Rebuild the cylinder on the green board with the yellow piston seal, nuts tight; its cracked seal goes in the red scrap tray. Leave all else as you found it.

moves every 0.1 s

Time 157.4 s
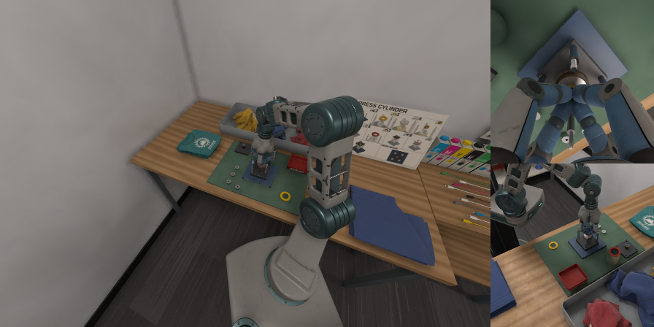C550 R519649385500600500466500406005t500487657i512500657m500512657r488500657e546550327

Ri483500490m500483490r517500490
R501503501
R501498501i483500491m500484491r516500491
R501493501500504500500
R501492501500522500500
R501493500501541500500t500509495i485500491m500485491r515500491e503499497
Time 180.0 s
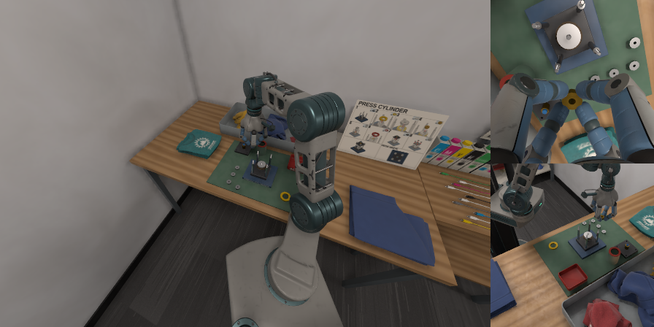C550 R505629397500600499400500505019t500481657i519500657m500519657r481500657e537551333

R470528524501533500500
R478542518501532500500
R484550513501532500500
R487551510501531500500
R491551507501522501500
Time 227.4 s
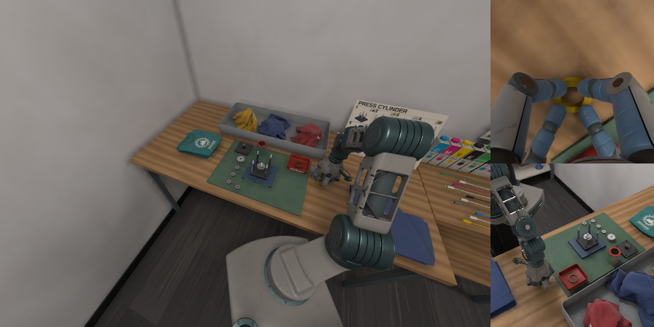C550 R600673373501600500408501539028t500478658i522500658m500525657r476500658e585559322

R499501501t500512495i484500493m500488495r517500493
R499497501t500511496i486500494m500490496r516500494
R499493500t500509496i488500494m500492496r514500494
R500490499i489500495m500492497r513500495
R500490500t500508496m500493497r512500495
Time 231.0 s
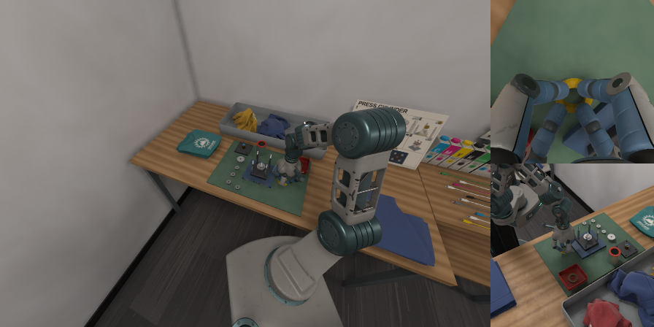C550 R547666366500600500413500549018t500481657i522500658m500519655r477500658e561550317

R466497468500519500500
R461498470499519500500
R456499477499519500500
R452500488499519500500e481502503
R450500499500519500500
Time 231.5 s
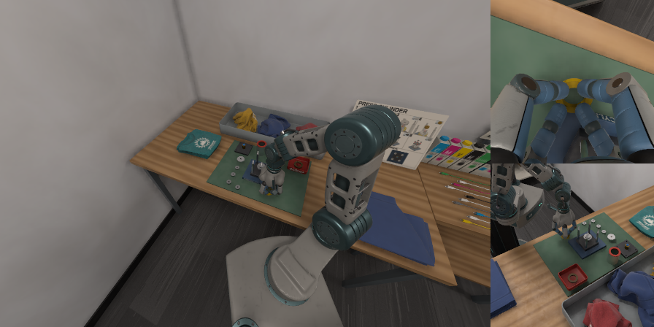C550 R525665353501600500435500576018t500481657i522500658m500519655r477500658e553548312

R451500507500519501500
R451500514499519501500
R453500520499519501500
R456500523500519500500
R460499529501519500500
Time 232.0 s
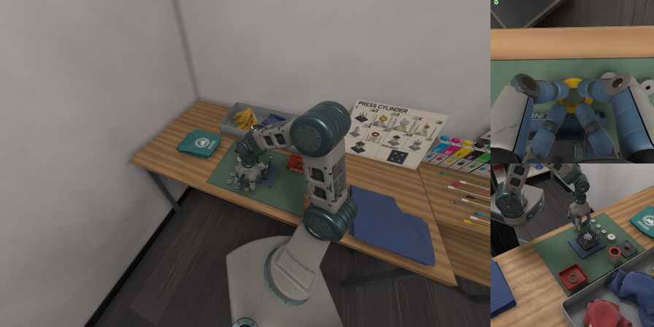C550 R500665361501600499466501594018t500481657i522500658m500519655r477500658e537552323

R464499534501519501500
R473498541501519501500
R483497546500519500500
R494497549500519500500
R503498550501519500500e496517525
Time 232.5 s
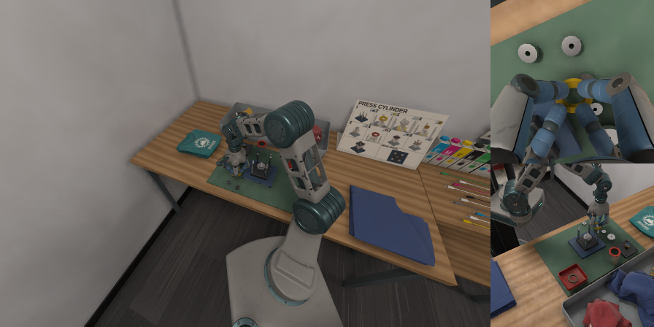C550 R487664383501600499501501600018t500481657i522500658m500519655r477500658e526559337

R509498549501519501500
R511498547501519501500
R508499539501519500500
R506500529501518500500
R504502515501511500500
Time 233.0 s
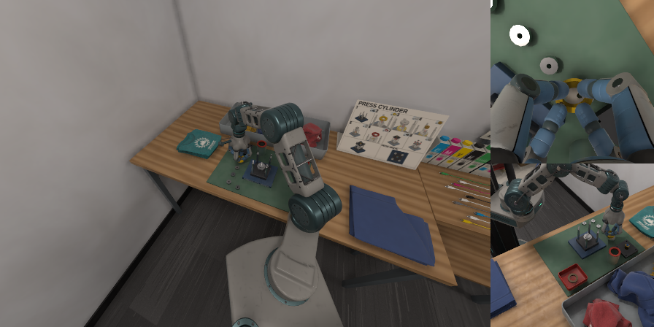C550 R492663405500600499536501593018t500481657i522500658m500519655r477500658e525567349

R501505505
R500506501
R500505500
hold
R500501499
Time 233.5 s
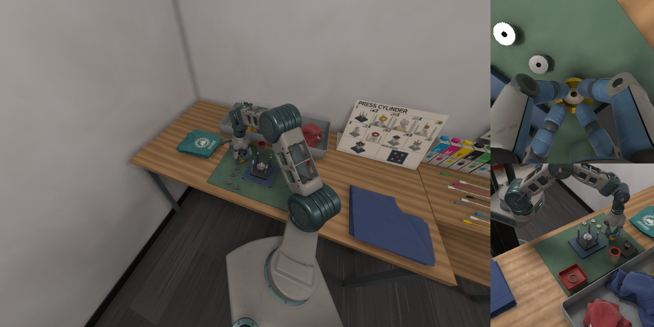C550 R492665407500600500538500592018t500481657i522500658m500519655r477500658e524569350

hold
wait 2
Rt500502498i493500496m500502500r508500496
Rt500493500i502500499m500509502r498500499
Rt500484501i513500500m500517503r488500500
Rt500481501i516500500m500517502r484500500
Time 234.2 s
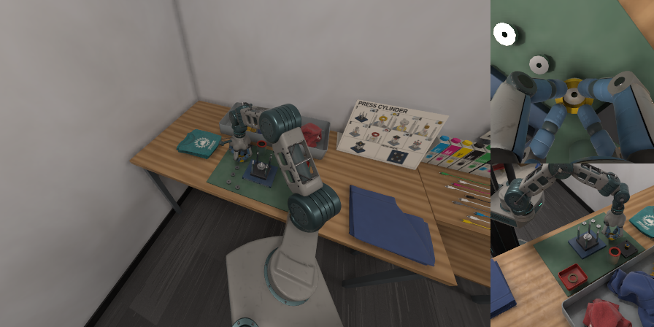C550 R492666407500600500538500592032t500475657i524500657m500526656r475500657e524568350

Ri515500500m500515501r484500500
Ri508500500m500507501r492500500
Ri503500500r498500500
hold
hold
R500498500m500499500
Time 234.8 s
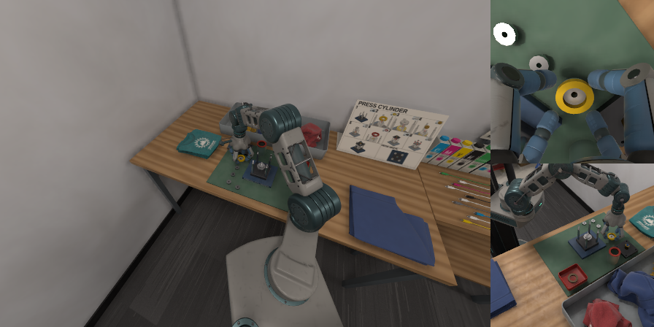C550 R492666407500600500538500592058t500462657i538500657m500539658r462500658e524569350

hold
R500498501
hold
R501500502
hold
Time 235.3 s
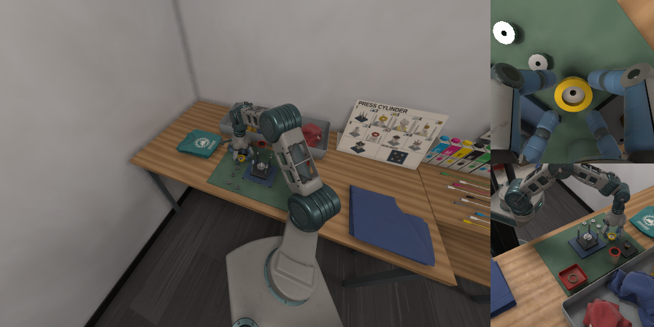C550 R492665407500600500538500592058t500462657i538500657m500538658r462500658e524568350

R501500501
hold
hold
R500503501
R500507502
R500509501
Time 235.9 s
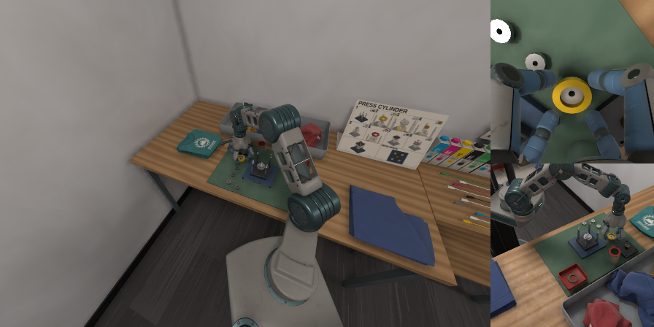C550 R492667408500600500538500592058t500462657i538500657m500538658r462500658e524569351

R500508500
R500505500
hold
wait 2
Rt500505500i495500500m500494500r505500500
hold
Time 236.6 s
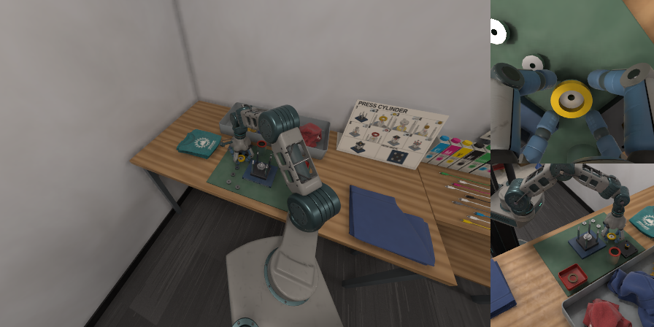C550 R492669408500600500538500592056t500463657i538500657m500537658r462500658e524570352

Rt500505500i495500500m500494500r505500500
Rt500505500i495500500m500494500r505500500
Rt500505500i495500500m500494500r505500500
Rt500502500i495500500m500494500r505500500
Ri499500500m500497499r502500500
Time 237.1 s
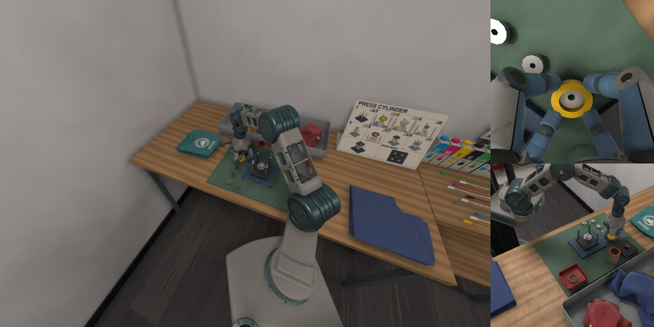C550 R492669408500600500538500592043t500468658i531500658m500531659r469500658e524570352

Rt500505498i494500497m500491496r507500497
Rt500509497i488500495m500486494r513500495
Rt500511496i484500494m500483493r517500493
Rt500511496i485500494
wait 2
R500493500m500483493
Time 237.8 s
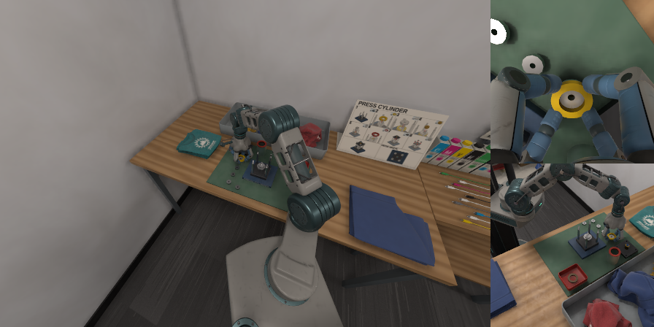C550 R492669408500600500538500592041t500470657i530500657m500530658r470500658e524570352

R500486500
R501474499
R502464499
R505454496
R509448492
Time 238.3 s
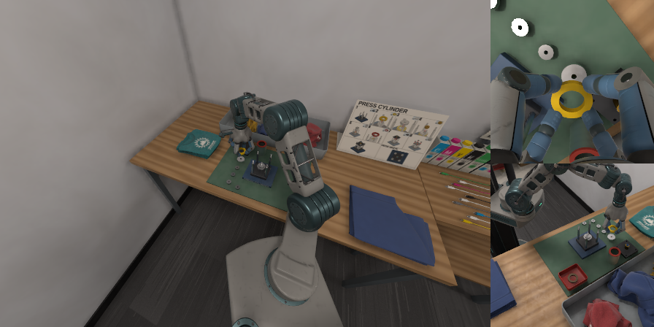C550 R494650406500600500538500592041t500470657i530500657m500530658r470500658e526564347

R513446489
R516449487e517483480
R525462479e524484475
R536477471
R541490466
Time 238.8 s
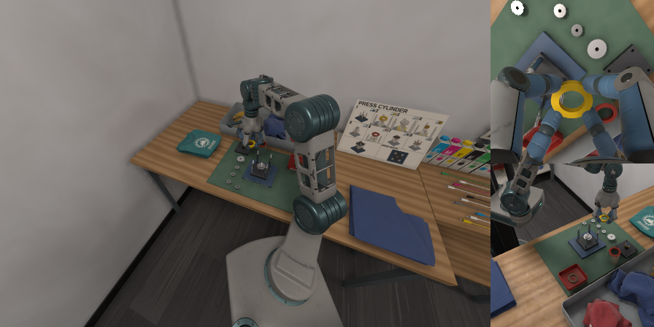C550 R505631397500600501538499592041t500470657i530500657m500530658r470500658e538553334

R539498467
R532501473
R523501481
R512501490
R504501497
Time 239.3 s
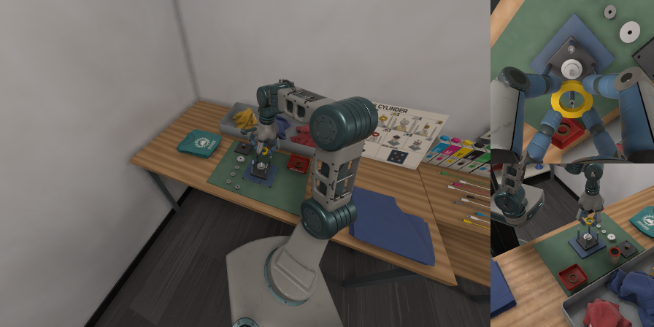C550 R519630385500600500538500592041t500470657i530500657m500530658r470500658e549548321

hold
R500500500
hold
hold
R500512500
R500524501
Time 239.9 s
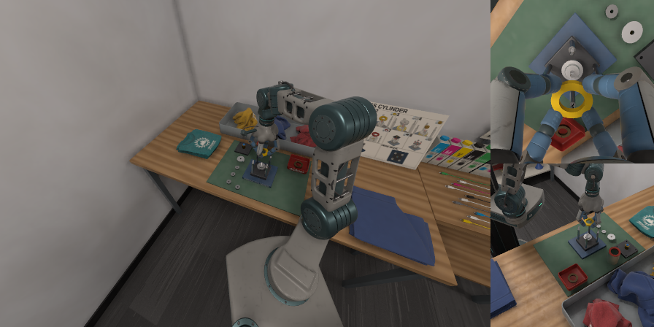C550 R519634385500600500538500592041t500470657i530500657m500530658r470500658e549548322

R501533501
R500535500
R500535499
R500532500
R500524500
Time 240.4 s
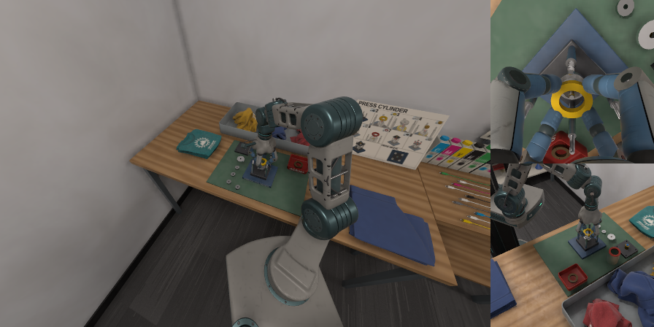C550 R520652385500600499538500592041t500470657i530500657m500530658r470500658e546551328

R500515500
R500509500
R500506500
R500505500
R500505500
